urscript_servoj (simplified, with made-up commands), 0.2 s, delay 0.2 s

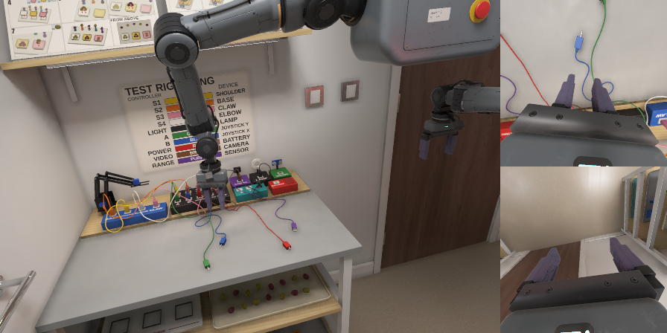R joints -46 -7 8 132 -10 -86 0, 175 -260 961, 0 0 -100, 0 100 0, 94. L joints 35 84 -92 94 -41 -10 80, 194 554 905, -12 3 -99, 29 96 -1, 34. Torso joints 721. Base. Camera -687 553 1431, 90 -13 -41, -19 -98 -10
right: servoj([-0.7951, -0.1167, 0.1312, 2.3035, -0.1740, -1.5007, -0.0012])
right: rq_move(0)
left: servoj([0.6075, 1.4641, -1.6076, 1.6493, -0.7076, -0.1699, 1.3977])
left: rq_move(163)
set_torso([0.721])
set_base([0.000, 0.000, 0.0000])

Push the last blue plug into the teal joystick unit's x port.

right: servoj([-0.7950, -0.1177, 0.1320, 2.3024, -0.1743, -1.4998, -0.0023])
left: servoj([0.6839, 1.2910, -1.7119, 1.5324, -0.9701, -0.2549, 1.4245])
